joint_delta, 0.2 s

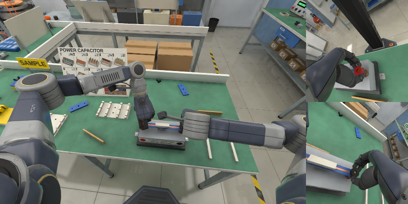R joints 35 72 -99 122 33 -97 97, 413 -95 131, 0 1 -100, 98 -20 0, 20, tips 14 29 124, 25 64 125, 5 63 125, -10 43 56, -22 41 51. L joints 27 83 -96 74 120 -94 -109, 411 92 131, -1 -1 -100, 92 40 -1, 20, tips 17 -29 124, 24 -63 125, 6 -65 125, -10 -43 56, -22 -42 51. Torso joints 593. Base. Head 6 50. Camera 111 8 650, 64 7 -77, 11 -99 0

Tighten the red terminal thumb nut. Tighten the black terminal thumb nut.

R476494513487508463526485t505525491i498487496m500490496r500500500l501499501 L486505497493496489476485t499474490i498513496m500513494r500500500l500500500 B500500500
